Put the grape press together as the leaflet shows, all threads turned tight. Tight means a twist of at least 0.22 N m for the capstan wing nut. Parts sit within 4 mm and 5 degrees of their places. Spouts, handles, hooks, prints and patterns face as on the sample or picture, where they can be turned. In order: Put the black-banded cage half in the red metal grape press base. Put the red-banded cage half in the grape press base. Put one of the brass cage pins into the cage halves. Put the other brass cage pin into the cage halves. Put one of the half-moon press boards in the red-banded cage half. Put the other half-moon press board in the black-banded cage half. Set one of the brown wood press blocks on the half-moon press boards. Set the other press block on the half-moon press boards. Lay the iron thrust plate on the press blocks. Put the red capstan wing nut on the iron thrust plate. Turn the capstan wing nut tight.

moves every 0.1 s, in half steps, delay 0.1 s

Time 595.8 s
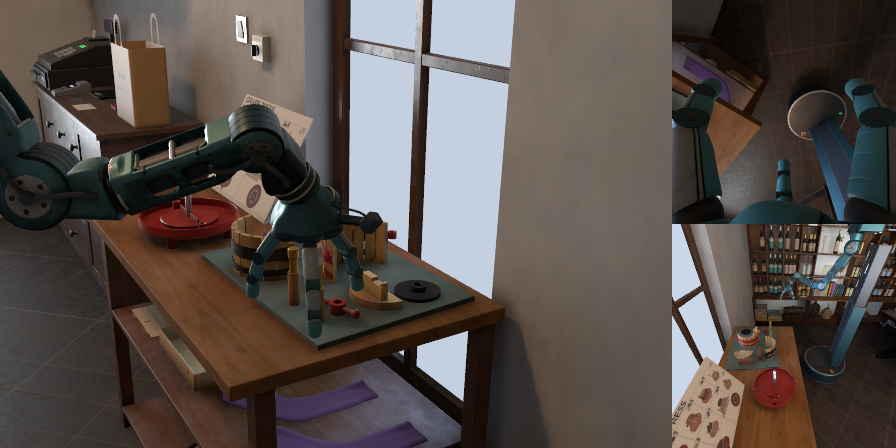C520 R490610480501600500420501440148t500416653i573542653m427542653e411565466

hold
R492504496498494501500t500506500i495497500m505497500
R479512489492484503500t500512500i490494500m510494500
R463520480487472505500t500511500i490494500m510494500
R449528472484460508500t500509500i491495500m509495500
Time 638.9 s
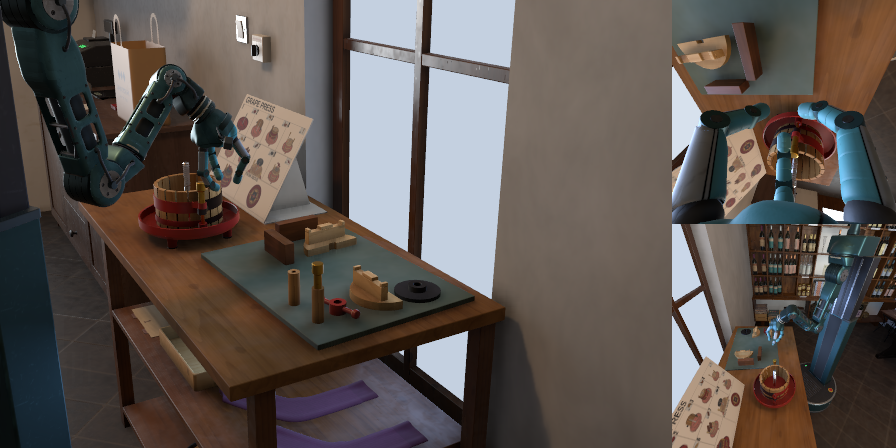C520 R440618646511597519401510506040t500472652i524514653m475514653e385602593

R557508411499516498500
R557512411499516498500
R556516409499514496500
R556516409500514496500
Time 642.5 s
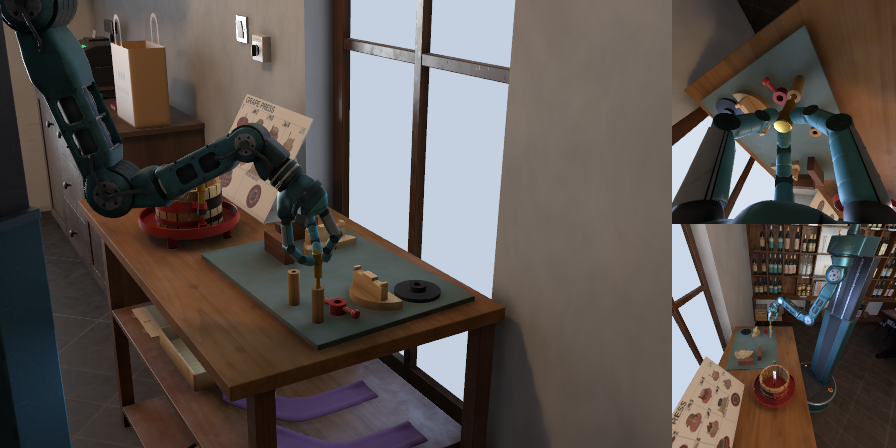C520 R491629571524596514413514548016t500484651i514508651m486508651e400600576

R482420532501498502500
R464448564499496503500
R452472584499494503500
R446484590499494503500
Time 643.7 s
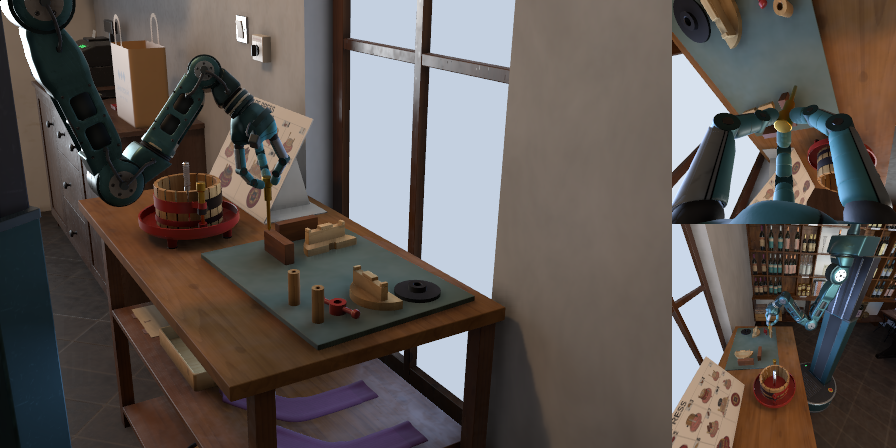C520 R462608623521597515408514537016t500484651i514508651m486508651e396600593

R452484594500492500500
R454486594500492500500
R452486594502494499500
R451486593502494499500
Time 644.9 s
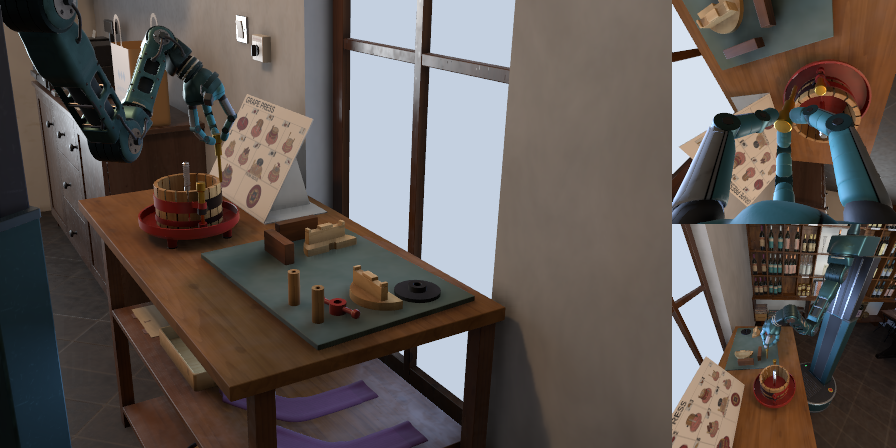C520 R429601682520596518404516523016t500484651i514508651m486508651e388590624

R435496584501492502500
R432496582501492502500
R432498581501492502500
R431498579500492504500
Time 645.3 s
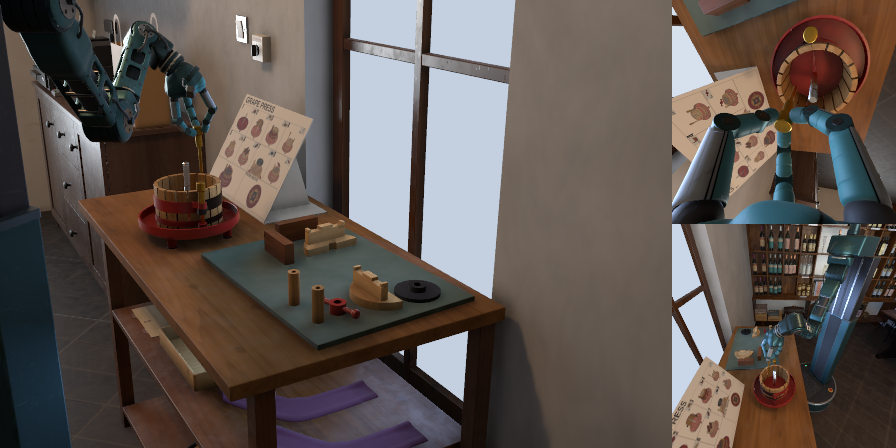C520 R415600700518597518403515518016t500484651i514508651m486508651e382582635

R429500579500494504500
R432504576501494504500
R448522555501494502500
R467538533501496502500
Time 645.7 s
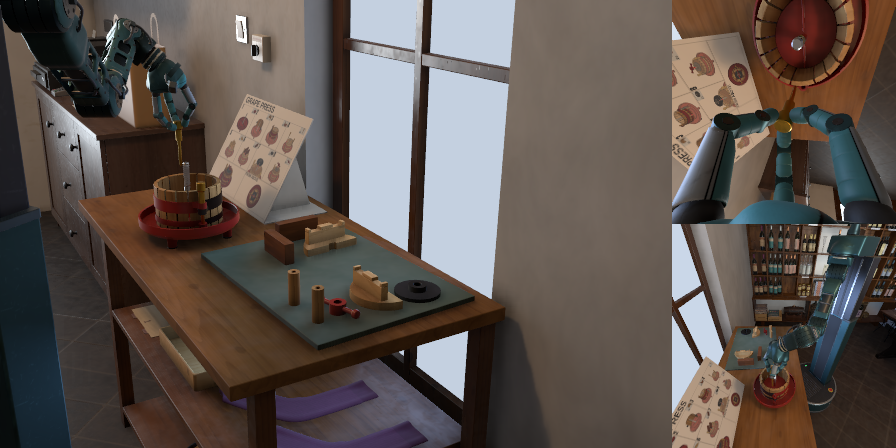C520 R399602718515597518402513513016t500484651i514508651m486508651e374569647

R486540514
R497528503
R501516497
hold
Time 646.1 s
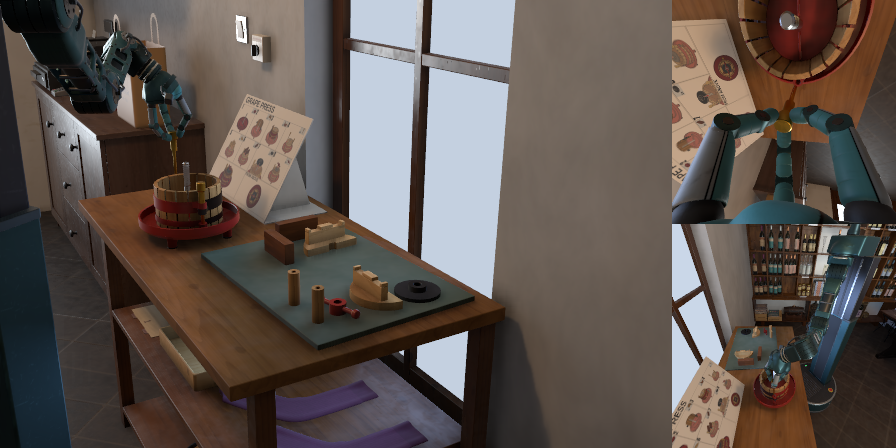C520 R397609720514597518402512513016t500484651i514508651m486508651e373569647

R500500500
hold
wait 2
R497508497
R492522495499498498500
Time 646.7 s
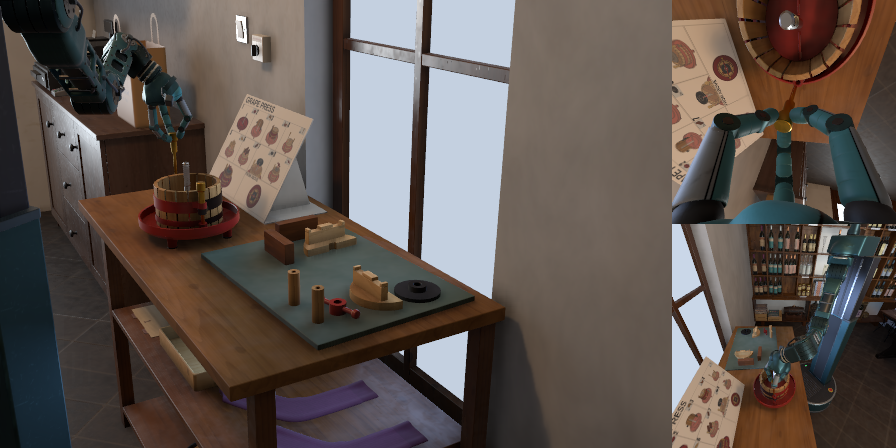C520 R397609720514597519401512512016t500484651i514508651m486508651e373570646

R494532496
R497538499
R500548500
R500556500
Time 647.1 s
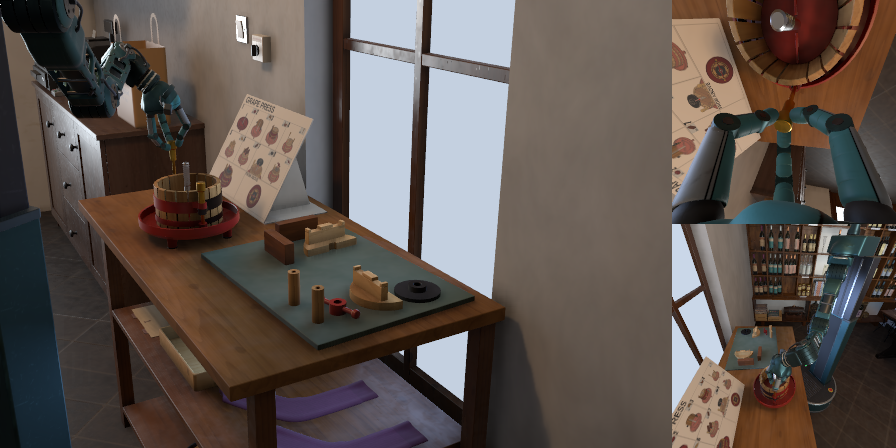C520 R396617719515597518402513512016t500484651i514508651m486508651e372572645

R500548500
R500536500
R500526500
R499518498
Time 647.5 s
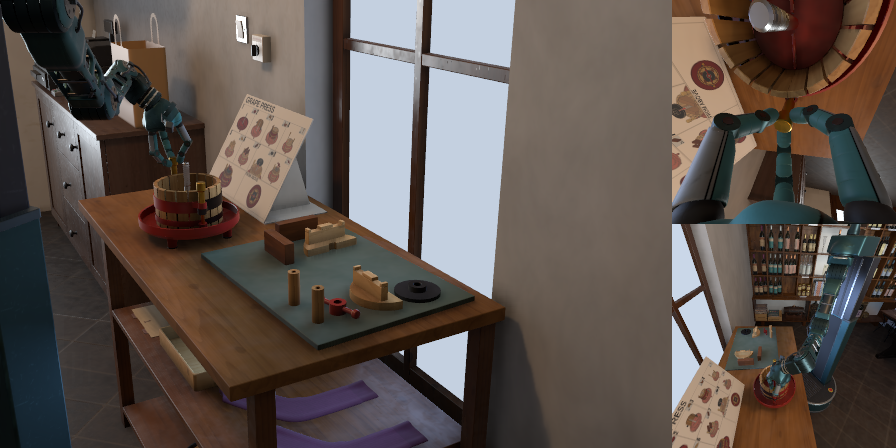C520 R396626719515597518401513512016t500484651i514508651m486508651e372572644

R499510498
hold
R500500500
hold
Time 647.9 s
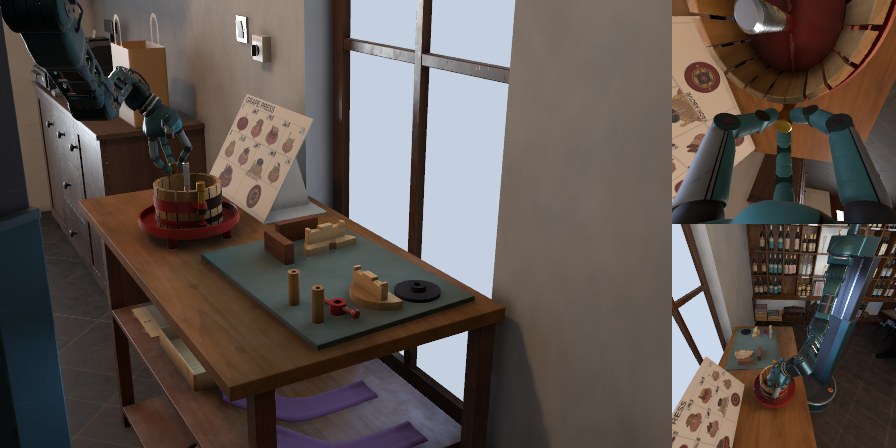C520 R396629719515597519401513512016t500484651i514508651m486508651e372573644

hold
Rt500509496i487493493m513491493
Rt500503499i495497498m505497498
Rt500499500i501500500m499500500
Rt500499500
Rt500498499i501501499m499501499
Rt500498499i502501499m498501499
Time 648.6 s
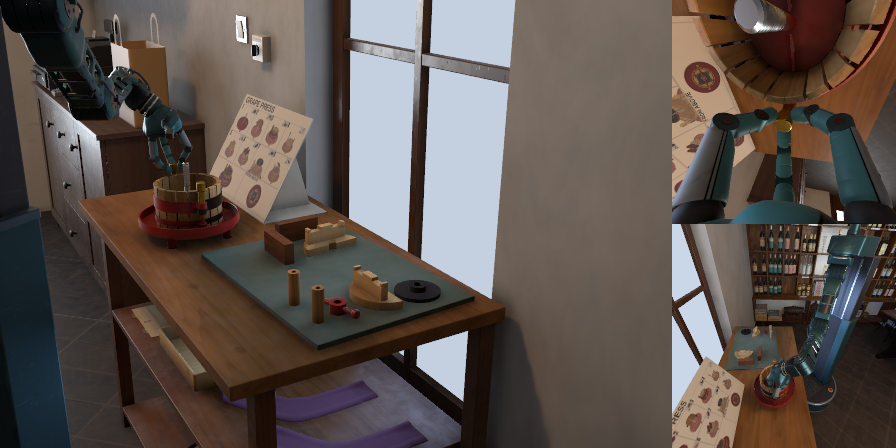C520 R396629719515597519401513512020t500482651i516509651m484509652e372572644

Rt500495500i505503500m495503500
Rt500494501i505503501m495503501
hold
Rt500497501i503502501m497501501
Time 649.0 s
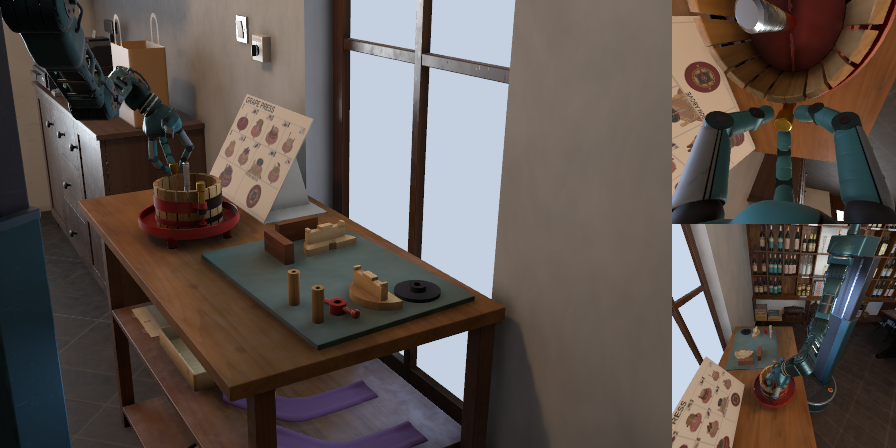C520 R396629719515597519401513512032t500476652i521512652m479512652e372572644

Rt500498501
hold
R502498499
R502494499
R500490500
R500476500
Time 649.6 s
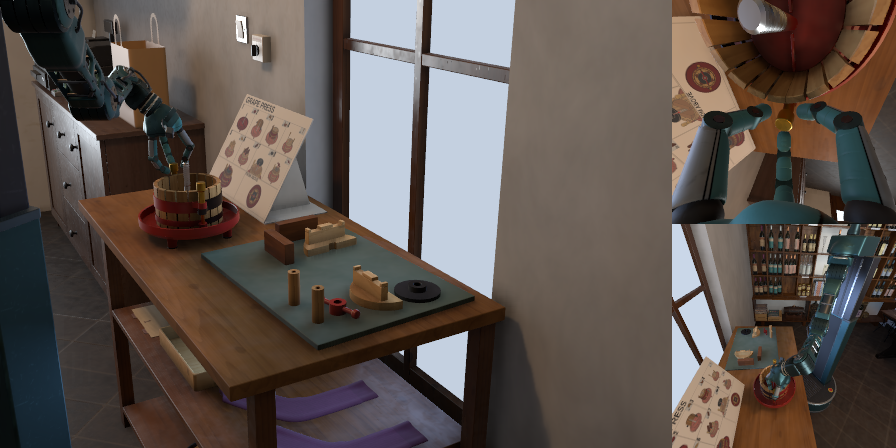C520 R396628719515597518401513512035t500474652i523513652m478513652e372572644

R504462499
R533458490498500501500
R567462480499498503500t500497500i502501500m497502500
R590474473497496503500t500493500i506504500m493504500
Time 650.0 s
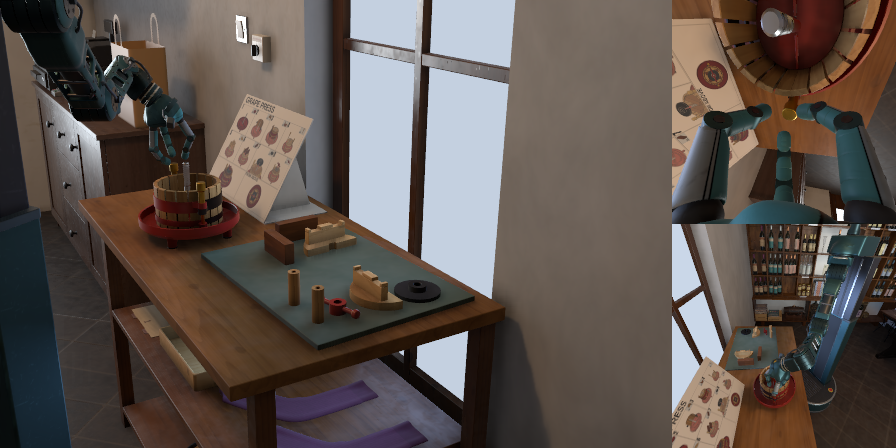C520 R398621718515597518401513511035t500474652i523513652m478513652e374573644

R601488467496496501500
R605498461498496501500m496502500
R602504458498494501500
R599512455498494501500
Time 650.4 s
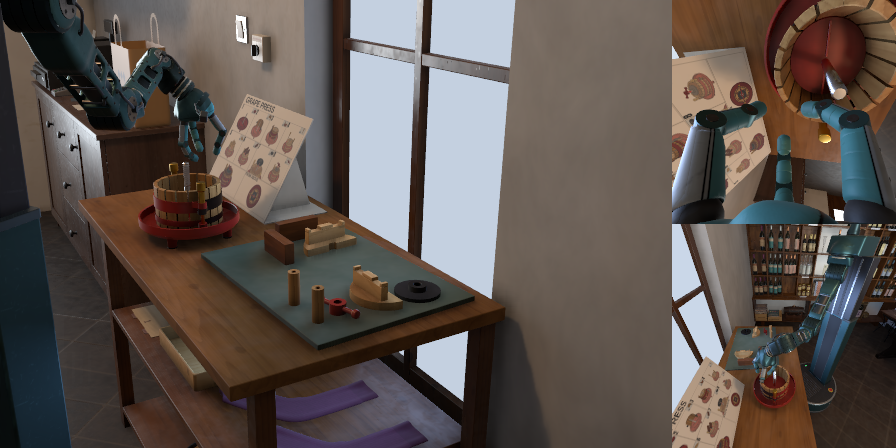C520 R419618711512598517401511508049t500467653i528516652m471516652e385577639

R595520452500496500500
R591528447500496500500
R586534445500496500500
R584538444499496498500
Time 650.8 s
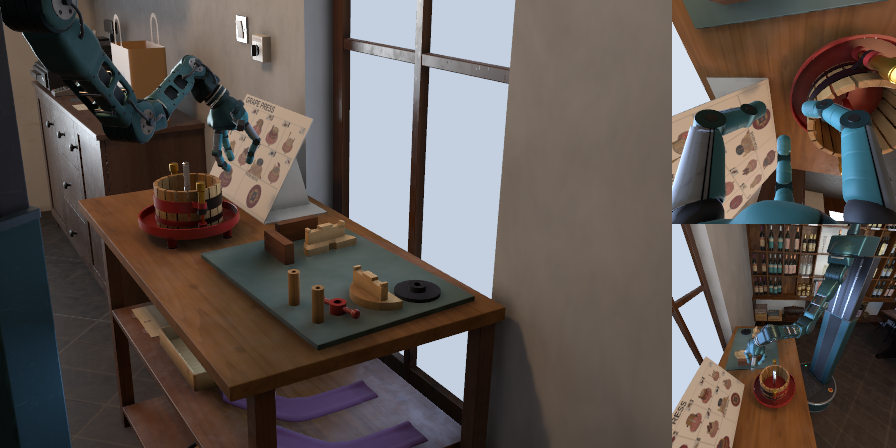C520 R443623699511598516401510504049t500467652i529517652m471517652e397583629

R582540440497496499500
R582540440497494499500
R582540440
R582538440499496498500
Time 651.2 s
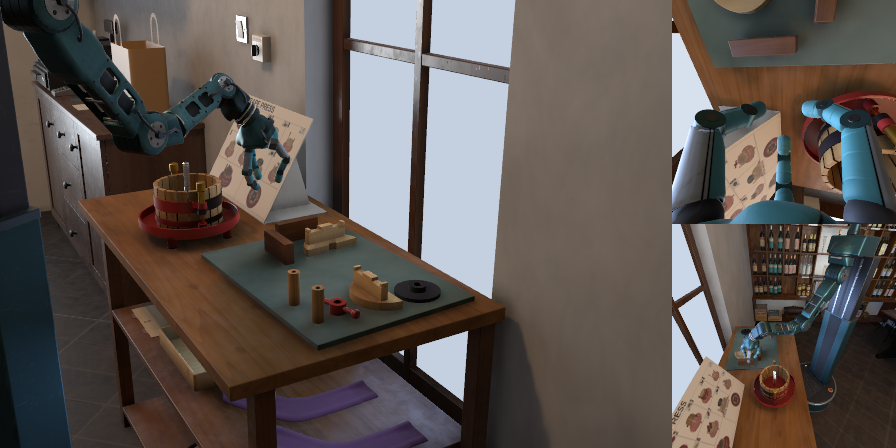C520 R461632686510598515401510500049t500467652i529517652m471517652e404587621

R583536442500494500500
R587532440498494501500
R587528442497496499500
R581524449499496498500
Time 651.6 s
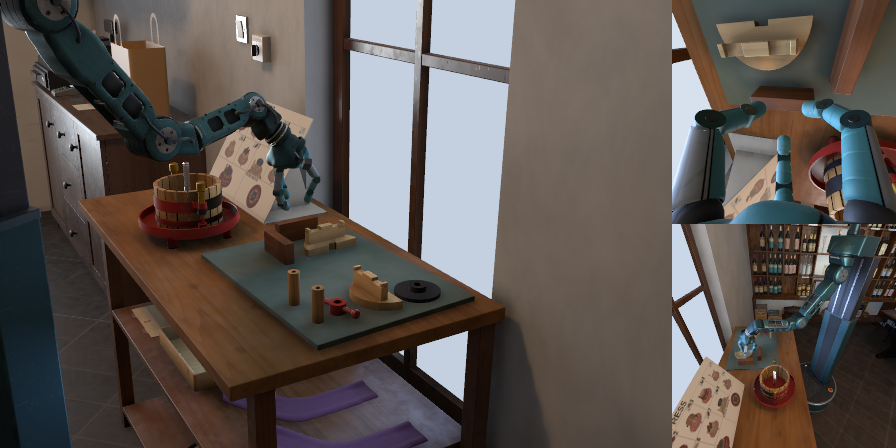C520 R480640673509598515401510496049t500467652i529517652m471517652e413585616

R571520455500496500500
R552512468
R532506482
R512502491
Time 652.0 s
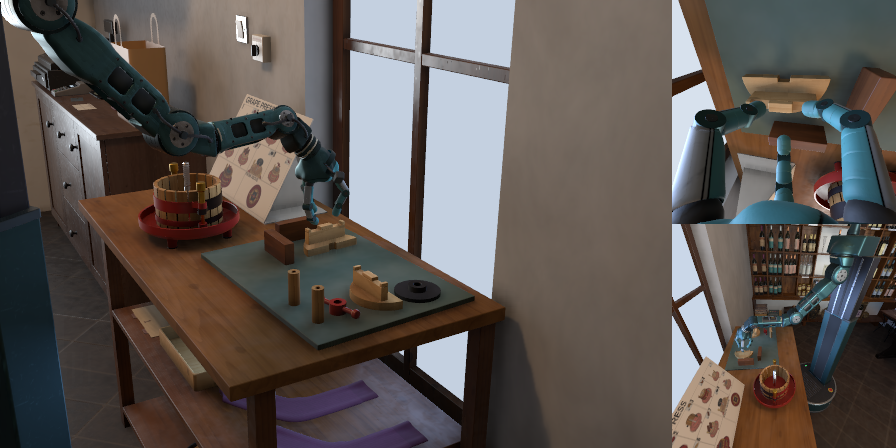C520 R493643665508599515401509494049t500467652i529517652m471517652e419582614

R503500497498500501500
hold
hold
R500500500
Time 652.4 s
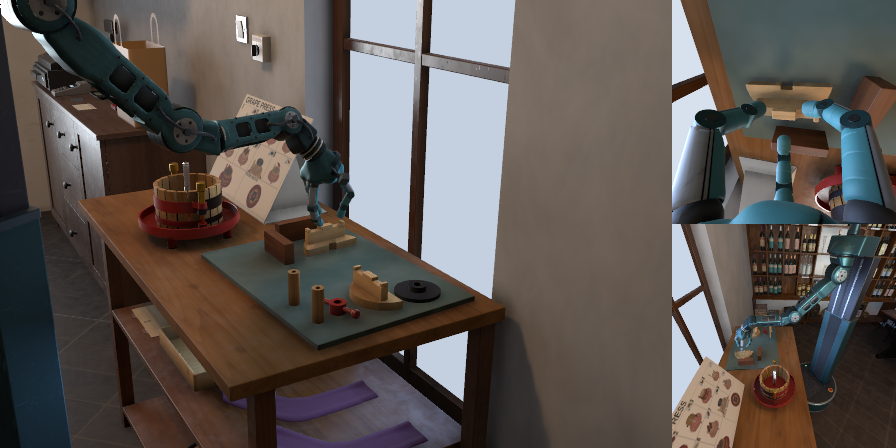C520 R494644664508599514401509493049t500467652i529517652m471517652e421581614

hold
R501502502
R500518506501498497500
R502534510t500502500i498499500m502499500
R503540508t500504499i496498499m504498499
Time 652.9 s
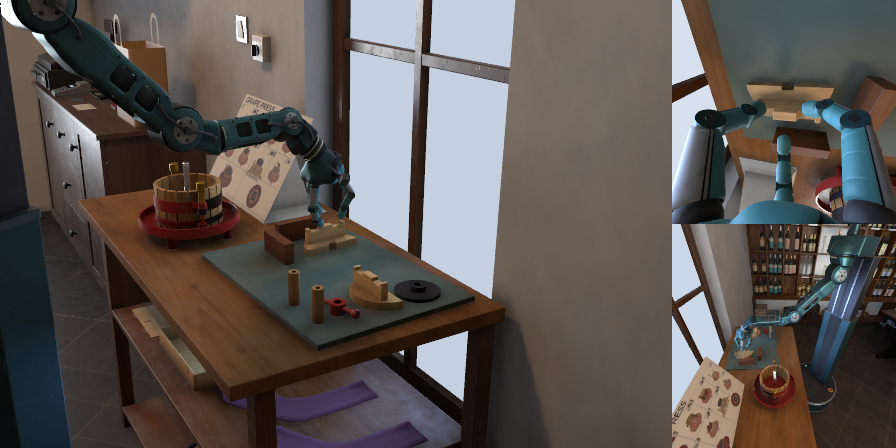C520 R495645665509599514401510493049t500467652i529517652m471517652e421581615

R505534507500498500500t500510497i488493496m513493496
R501520504t500502500i498499500m503499500
Rt500497501i502501501m497501501
hold
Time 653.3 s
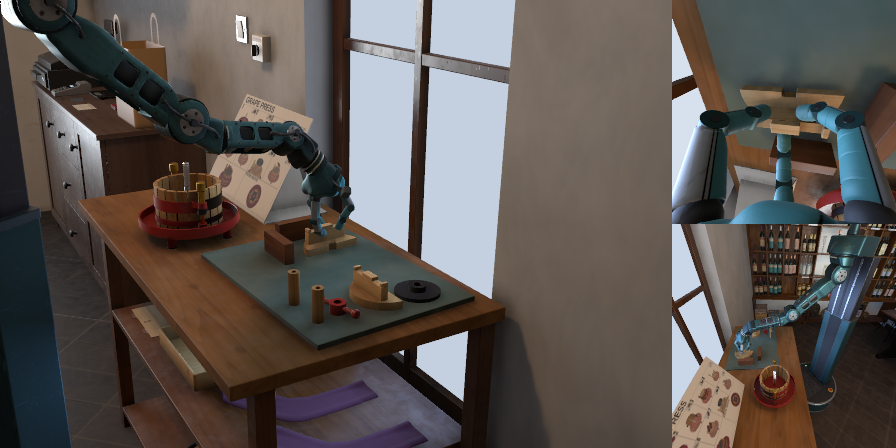C520 R495652666509599514401510492033t500474651i521512650m479512650e424577617

Rt500501501i500500501m501499501
Rt500509501i493496501m508495501
Rt500512500i491495500m510494500
Rt500506499i495497500m502499499
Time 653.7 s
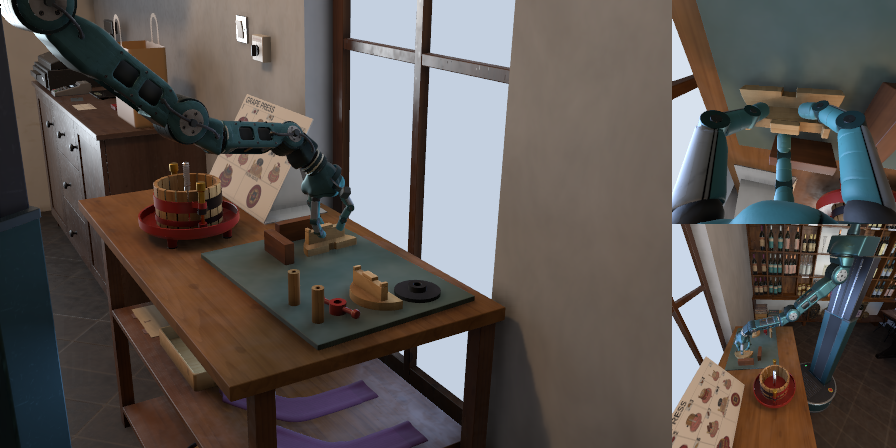C520 R495652666509599514401510492033t500475653i522513653m479512653e423577617

R500500500t500507497i492495497m509495496
Rt500512494i485491492m516491491
Rt500515493i482489489m520488489
hold
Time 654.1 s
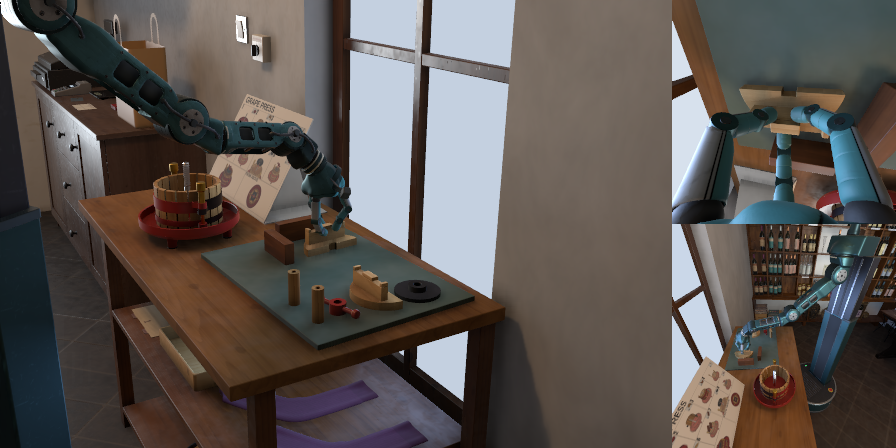C520 R495652666509599514401510492019t500483651i514508651m483510652e423577617

Rm521488488
Rt500508496i488493493
R500500500t500508496m523487488
Ri487492492m523487487
R500498500t500509495m524486486
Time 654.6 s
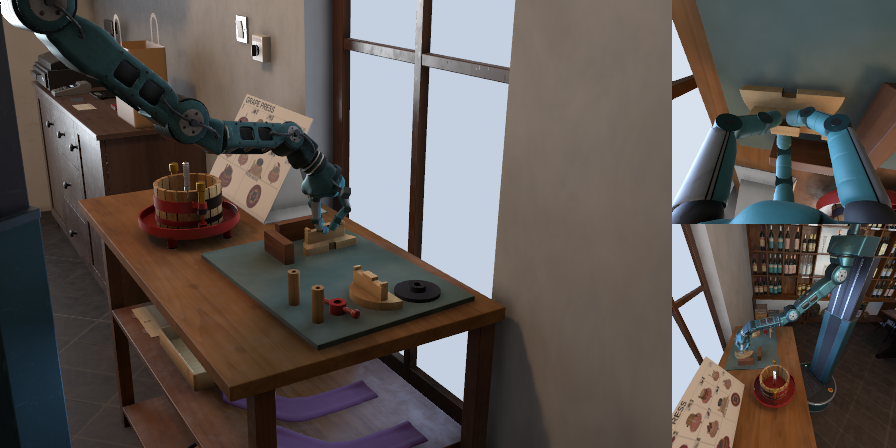C520 R495652666509599514401510492013t500489649i510506649m482511652e424577617

R500492500i486492491e499494498
R500478500m525485485e499478498
R500462500e497466499
R500448500t500509495i486492490m526485484e495466498
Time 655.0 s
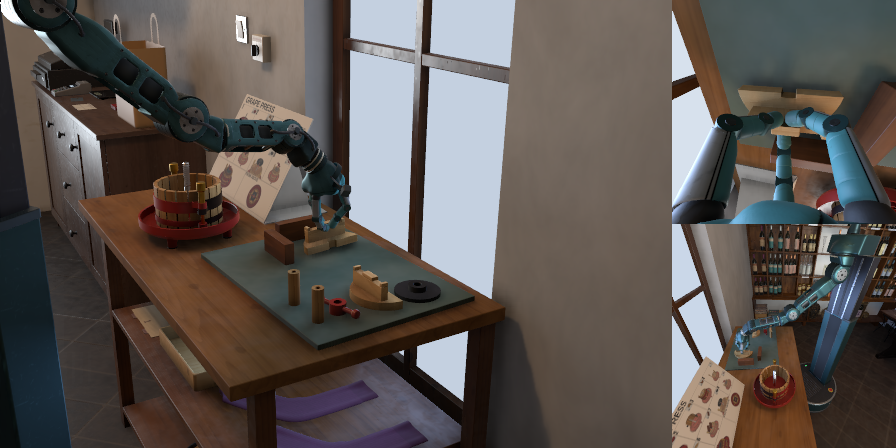C520 R495649666509599514401510492011t500490648i509505648m481511653e423573617

R497450499t500510494i484491488m528484482e494468496
R500456500e497464499
R500464500i484491489e500460500
R500462500e500460500
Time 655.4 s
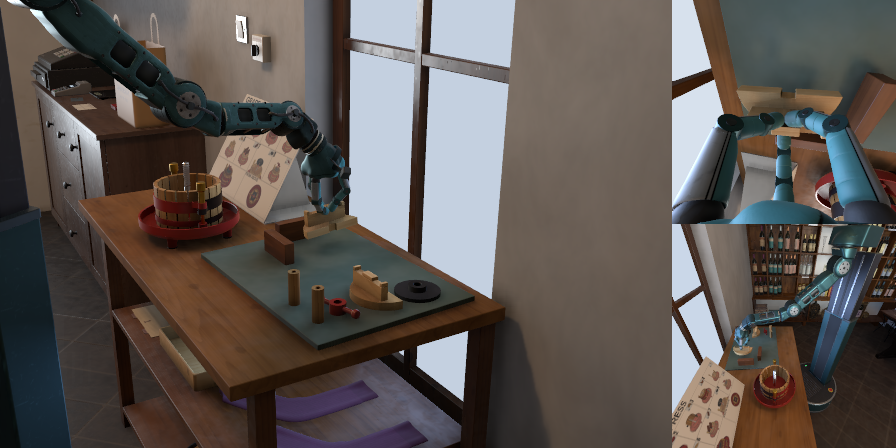C520 R495640666509599514401510492010t500491647i509505648m481511653e423568616

R500460500e499460498
R500460500e500460500
R500462500e500460500
R500464500e500460500
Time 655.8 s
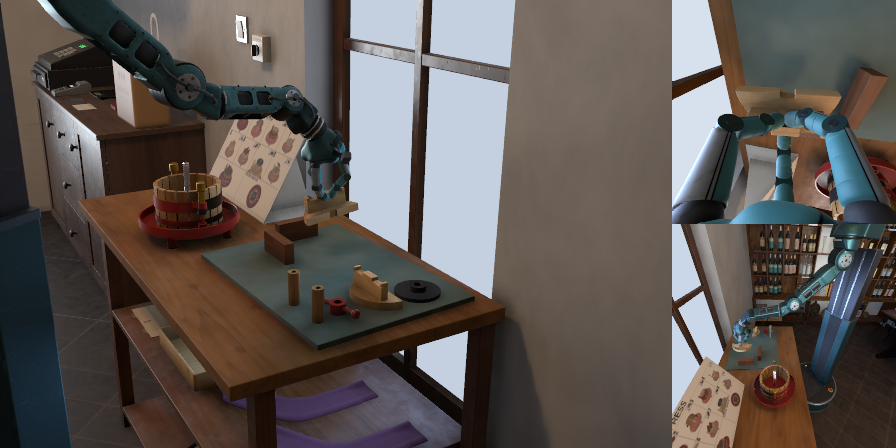C520 R495630666509599514401510492010t500492647i508505648m481511653e423557617

R500474500e503456503
R500488500e503470503
hold
hold
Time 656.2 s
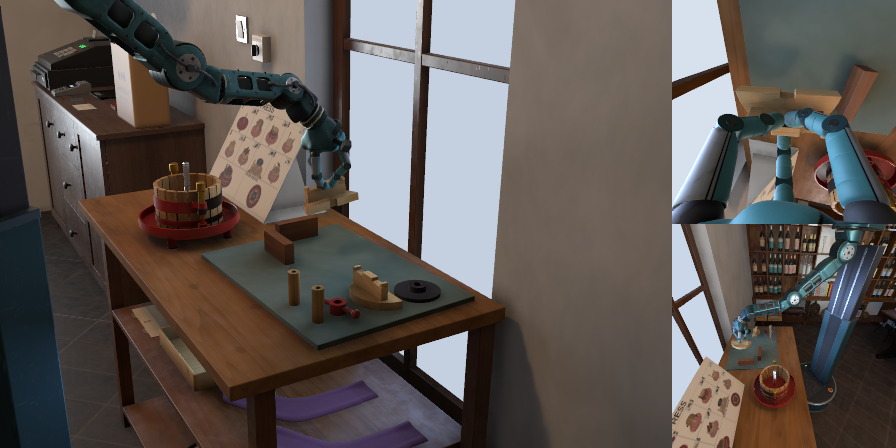C520 R495626666509599514401510492010t500492647i508505648m481511653e424551617

R500498500
hold
R497498499502502499500
R493500498504512499500
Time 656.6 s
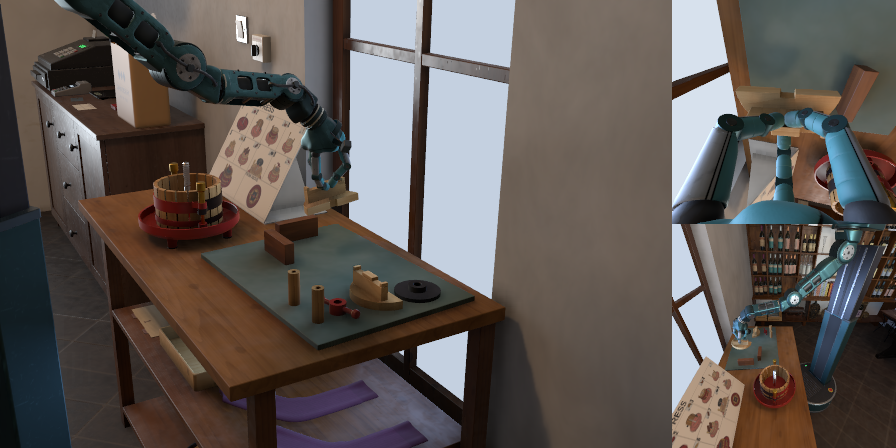C520 R495626666509599515401510492010t500492647i508505648m481511653e423552617

R487504499504522499500
R477508500508534497500
R468510499511544496500
R467510497511550496500
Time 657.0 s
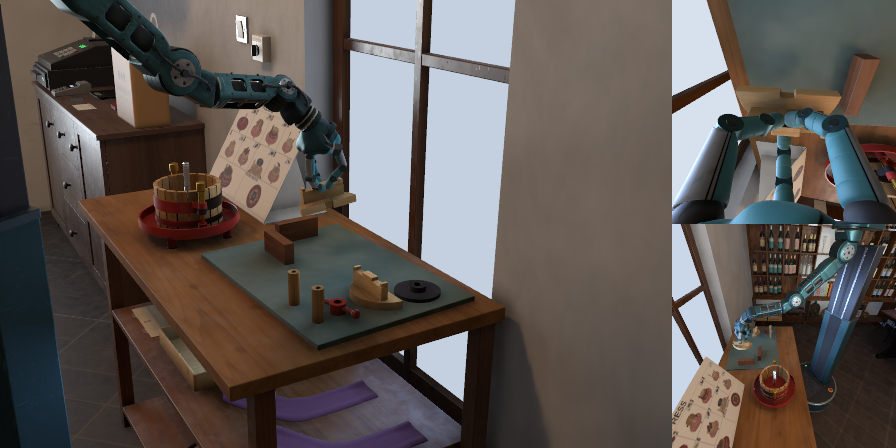C520 R492627666512598517401511508010t500492647i508505648m481511653e420554616

R468508499511550496500
R466508500514550497500
R466508500515552499500
R468508499513552501500
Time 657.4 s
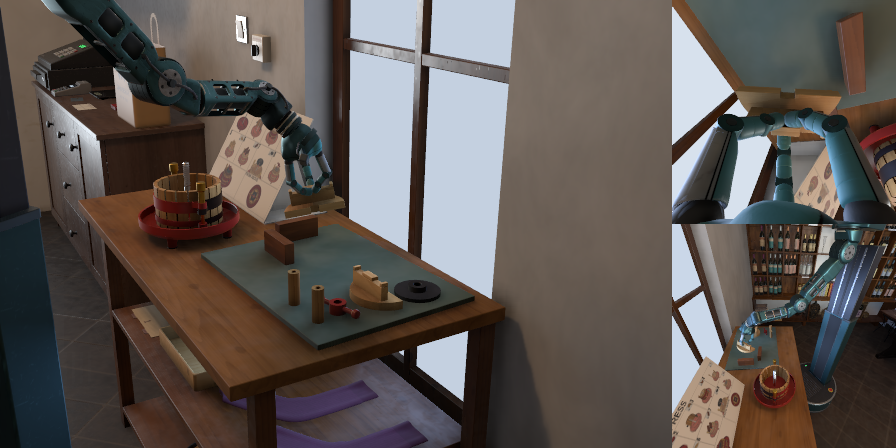C520 R485629666522596519411511545010t500492647i508505648m481511653e413559617

R468506501514552503500
R469504503514552503500
R467504504514550503500
R469502503515550505500
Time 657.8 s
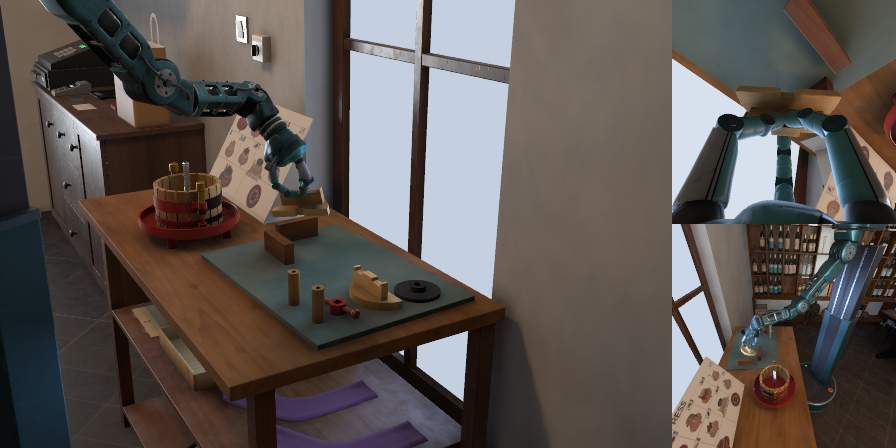C520 R478631666529594519439503579010t500492647i508505648m481511653e409558620

R470500505515550507500
R472498506514550508500
R472498506514550510500
R473494508514550510500
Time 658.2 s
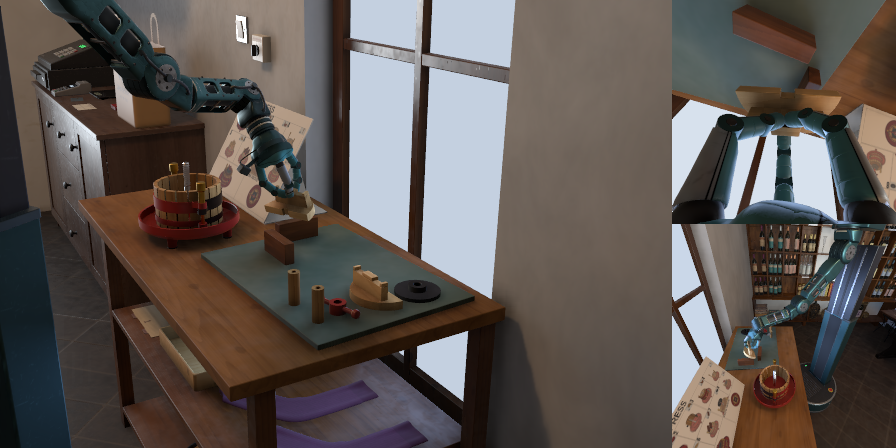C520 R471631667532593518473491596010t500492647i508505648m481511653e410556624

R473494508514550510500
R474490510513550512500
R476490509513550512500
R479486512513550512500
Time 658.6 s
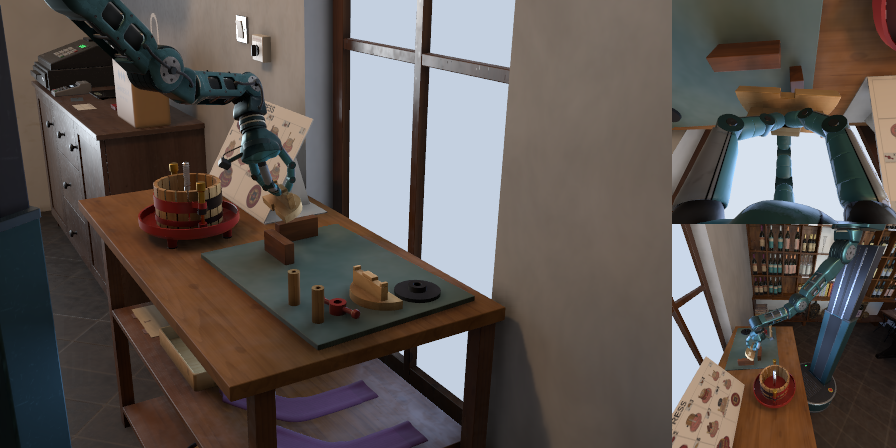C520 R466630668531594516507481598010t500492647i508505648m481511653e411553626

R477488513511550513500
R478484515511550513500
R480482514512550515500
R480480516510550516500
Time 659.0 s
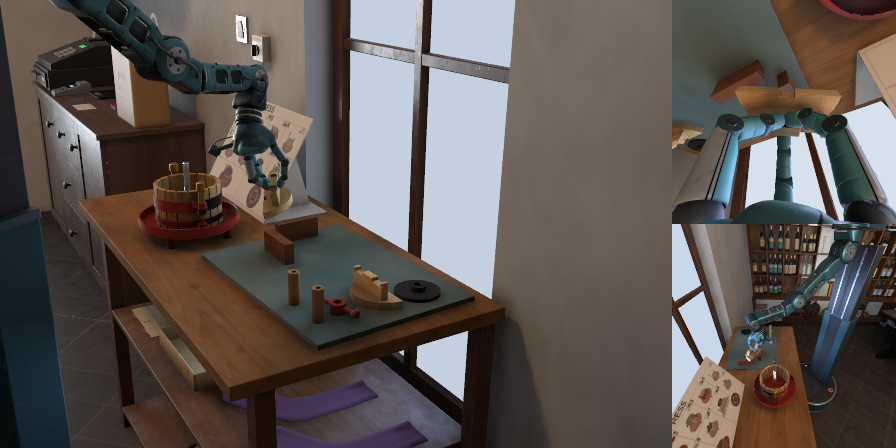C520 R461627671528595512545476586010t500492647i508505648m481511653e414549629

R480480516509548514500
R481478518509550514500
R481478518508550516500
R482474520508550516500
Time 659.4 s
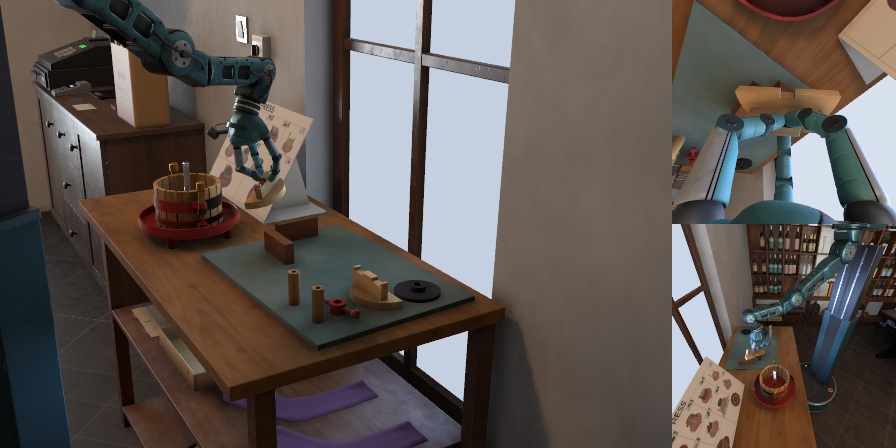C520 R456623675522597510576476561010t500492647i508505648m481511653e417546630

R482474520507550514500
R480474520505550513500
R480472520505550513500
R480470522505550513500
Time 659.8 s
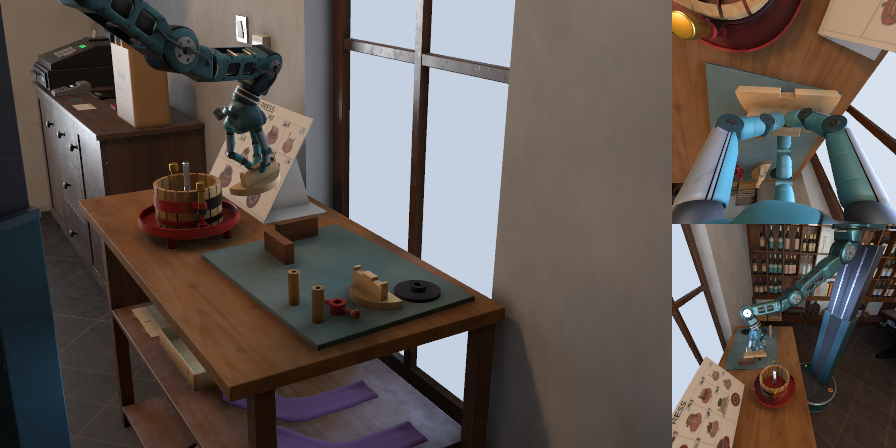C520 R452618679515599507595484527010t500492647i508505648m481511653e418545630

R480470520506552515500
R480470522503552514500
R480470522503552514500
R477470523502552512500
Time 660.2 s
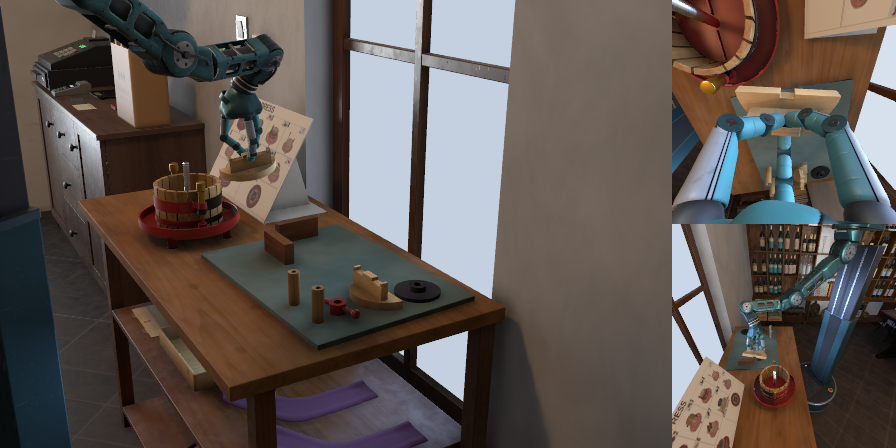C520 R446610684506600506598495483010t500492647i508505648m481511653e417547628

R474470522500552513500
R472470523500550513500
R472470523500552511500
R468472522497552510500
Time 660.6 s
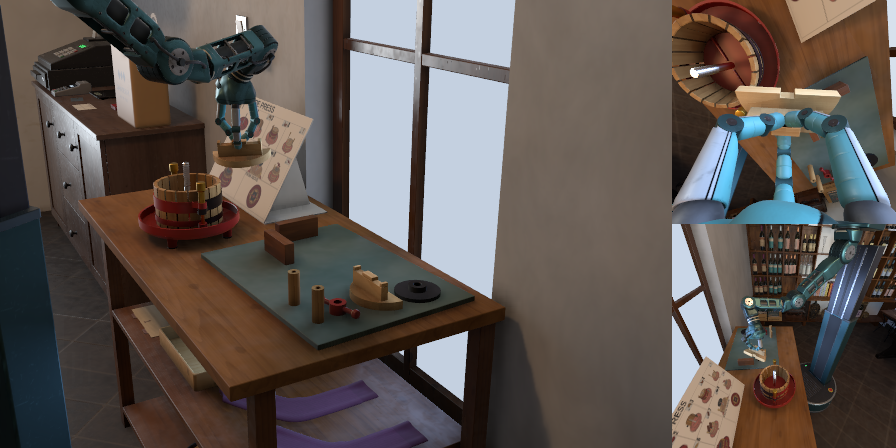C520 R441605689499600505587503451010t500492647i508505648m481511653e415550626

R463474520498552511500
R458476518498552511500
R452480515497552510500
R443488513496552508500
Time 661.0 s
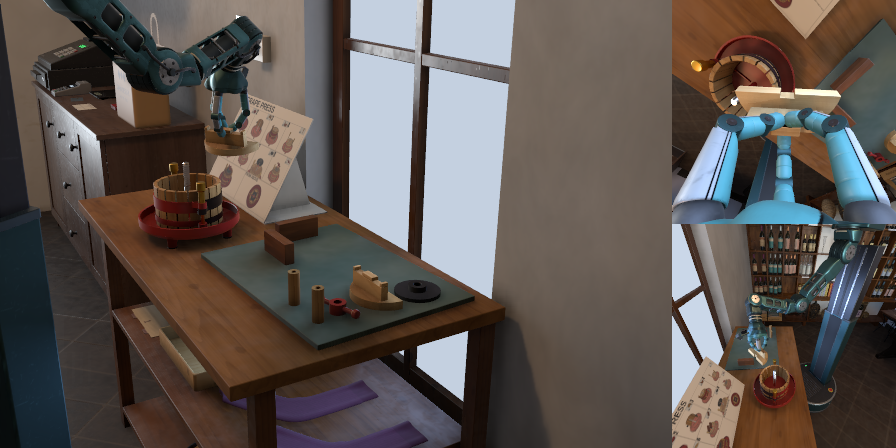C520 R433599694493600505561508421010t500492647i508505648m481511653e410555625

R431496508497552510500
R415508501497550510500
R404520493499548509500
R399532486501542508500
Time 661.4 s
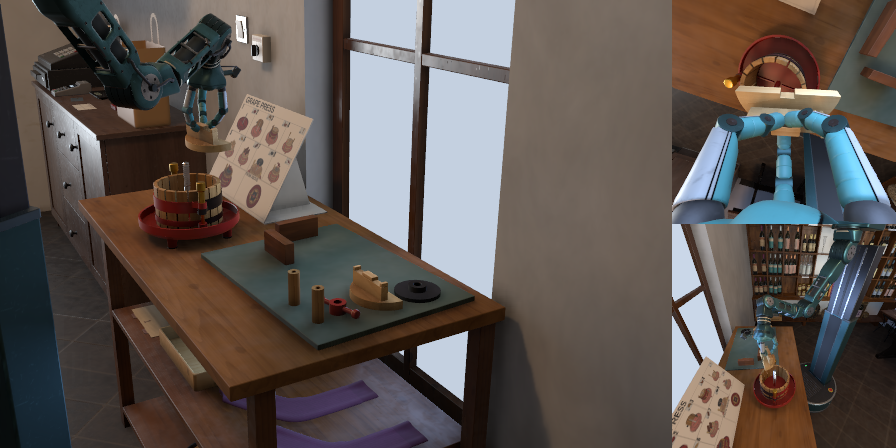C520 R418598695489599506526508404010t500492647i508505648m481511653e399563620

R405540484502536506500
R437554491501524504500
R476564498501512504500
R499554503
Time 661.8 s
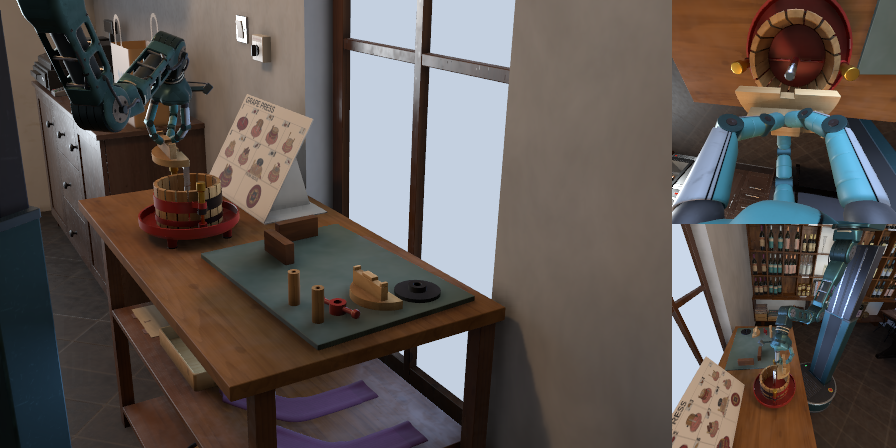C520 R399607693487599510500510401010t500492647i508505648m481511653e386571610

R508534505
R508516504
hold
hold
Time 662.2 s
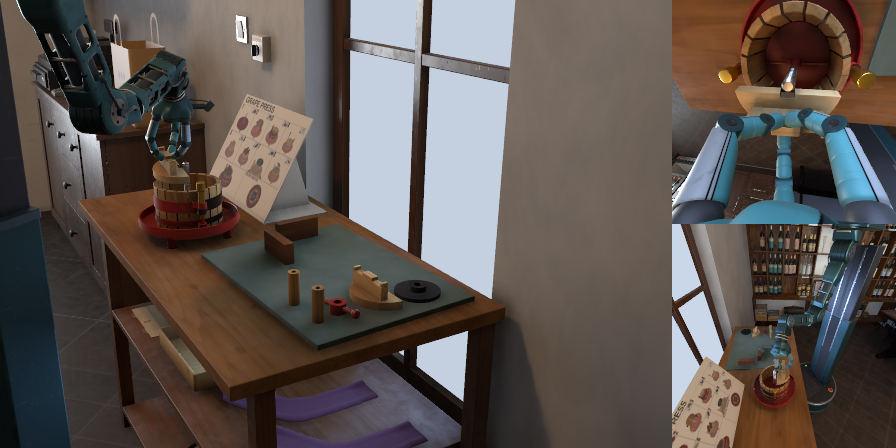C520 R400616694486598510498510401010t500492647i508505648m481511653e386572609

hold
hold
hold
R503502501494498500500
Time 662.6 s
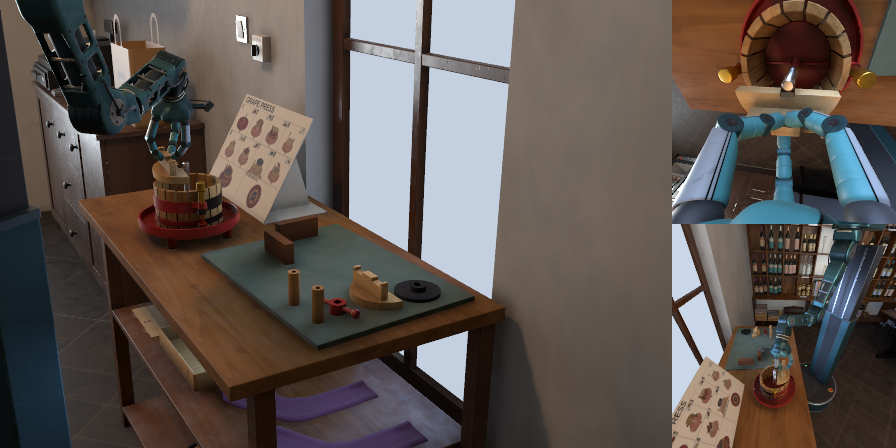C520 R400616694486598510498510401010t500492647i508505648m481511653e386572609

R503504503489496498500
R502506506486494497500
R502508506487494499500
R509514507491496499500
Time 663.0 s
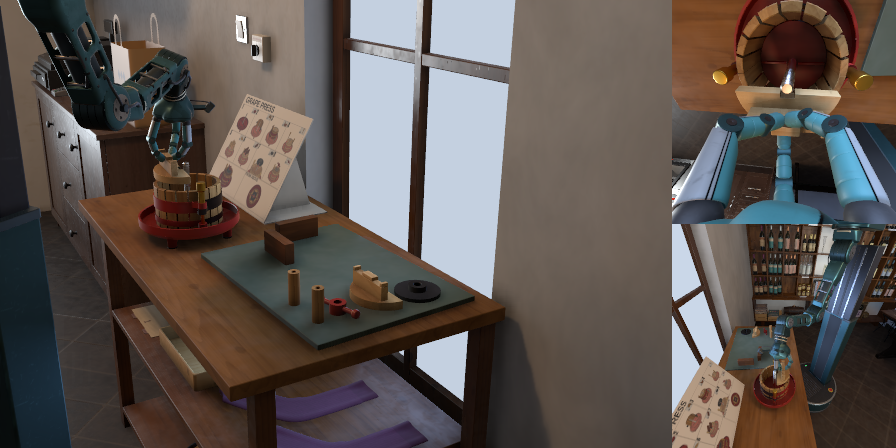C520 R400617694487599502502502400010t500492647i508505648m481511653e387569614

R514522510496498500500
R512532504
R505540502
R500552500
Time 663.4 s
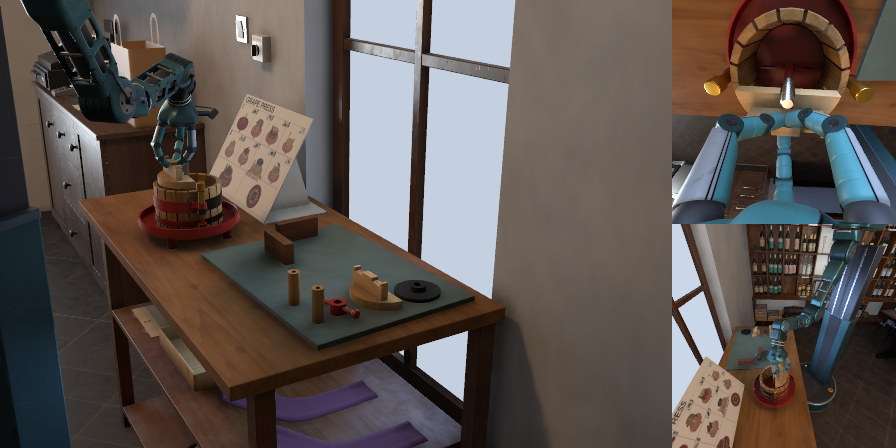C520 R403623695487599498503499400010t500492647i508505648m481511653e389568617

R500558500
R502556499499500503500
R503550501496500506500
R505544502496500508500
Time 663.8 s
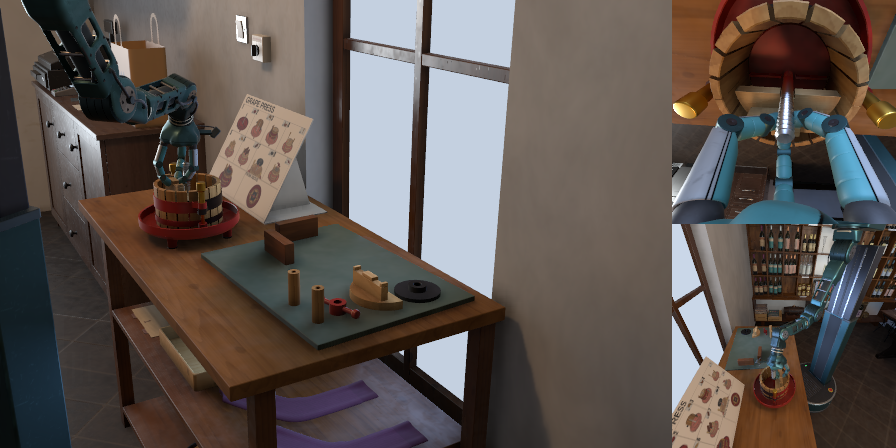C520 R403634695486599498503498400010t500492647i508505648m481511653e389567618

R505538502496500508500
R503528501
R500518500
R500508500
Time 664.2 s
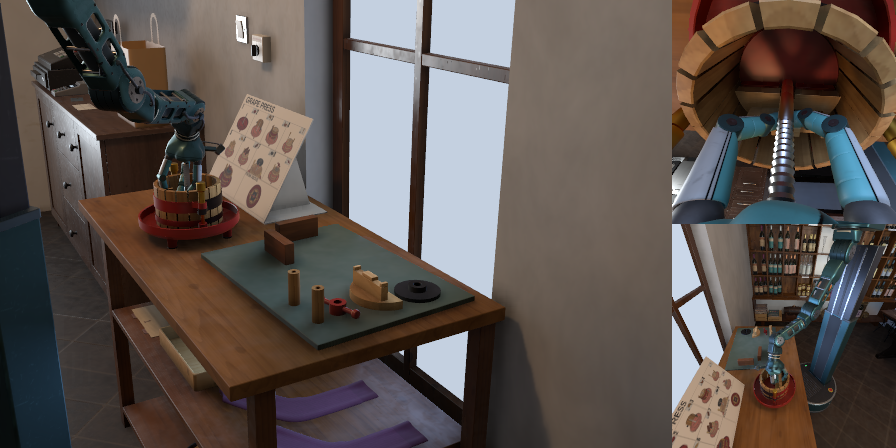C520 R403642696481598495503495400009t500492647i508505648m481511653e392563623

R500502500
hold
hold
Rt500506497i488493491m526485484
Rt500497501i497498498m516491492
